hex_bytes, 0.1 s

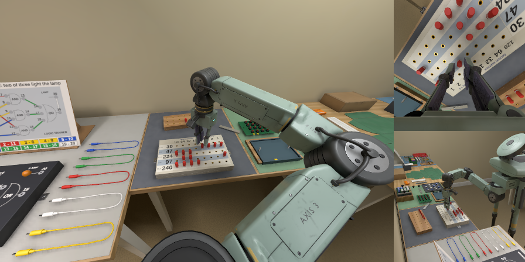R 25 383 400, 0 100 0, -79 0 61, 19. Base. Head -8 40. Camera 462, 0 64 77, 100 0 0

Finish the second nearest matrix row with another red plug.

7AA8957817FE7FF7F3D69800800800800800
